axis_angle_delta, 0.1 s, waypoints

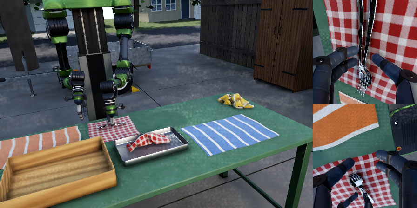R 441 -177 83, 0 0 -100, -98 22 0, 37, tips 0 -27 146, 12 27 147, -12 27 147. L 508 -21 33, -40 -1 -92, 91 -5 -40, 23, tips 0 20 145, 12 -19 146, -12 -19 147. Base. Camera 1804 -194 673, -87 31 -39, 36 93 -5

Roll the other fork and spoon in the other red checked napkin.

right position: 0.0 0.0 0.0; rotation: -0.08 0.20 0.98 0.3; gripper: 3.6; thumb: 0.0 0.1 0.0; index: 0.0 0.0 0.0; middle: 0.0 0.0 0.0
left position: 0.0 0.0 1.0; rotation: -0.02 -0.70 0.72 0.7; gripper: 2.6; thumb: 0.0 0.1 0.0; index: 0.0 -0.1 0.0; middle: 0.0 -0.2 0.0
base: 0.0 -0.1 0.0
